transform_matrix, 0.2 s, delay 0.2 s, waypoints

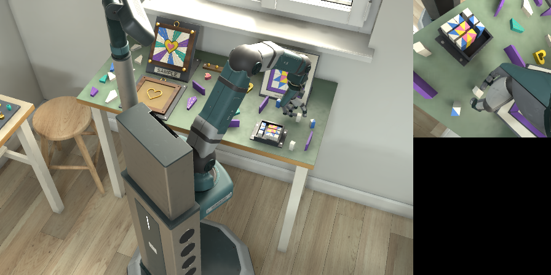R 563 -4 806, 30 -52 -80, -41 69 -60, 10, tips 18 24 124, 19 57 108, 5 40 64. Base. Camera -520 -737 2108, 42 51 -75, 76 -64 0
matrix: -0.861 -0.407 0.305 0.563 -0.509 0.687 -0.518 -0.004 0.001 -0.601 -0.799 0.806; gripper: 0.010; thumb: 0.018 0.024 0.124; index: 0.019 0.057 0.108; middle: 0.005 0.040 0.064
base: 0.000 0.000 0.000

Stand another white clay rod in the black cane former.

matrix: -0.861 -0.407 0.305 0.563 -0.509 0.687 -0.518 -0.004 0.002 -0.602 -0.799 0.807; gripper: 0.002; thumb: 0.018 0.031 0.123; middle: 0.006 0.041 0.064
